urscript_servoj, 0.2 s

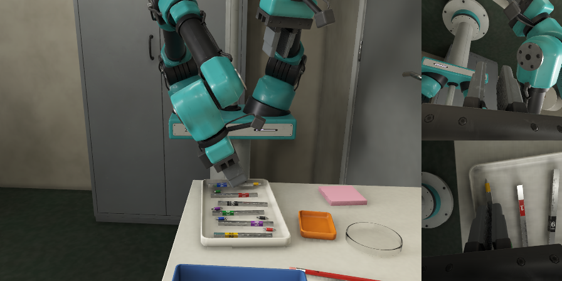R joints -12 61 73 13 47 90, 724 -22 31, -4 49 -87, 100 7 0, 6. L joints -21 56 44 -3 101 -137, 719 50 309, -30 -16 -94, 34 -94 6, 19. Camera 1480 -79 347, -96 0 -29, 0 100 0
servoj([-0.2147, 1.0610, 1.2738, 0.2317, 0.8214, 1.5657]) # right
rq_move(240) # right
servoj([-0.3694, 0.9697, 0.7599, -0.0518, 1.7573, -2.3863]) # left
rq_move(205) # left

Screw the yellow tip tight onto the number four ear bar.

servoj([-0.2129, 1.0663, 1.2736, 0.2325, 0.8163, 1.5627]) # right
rq_move(254) # right
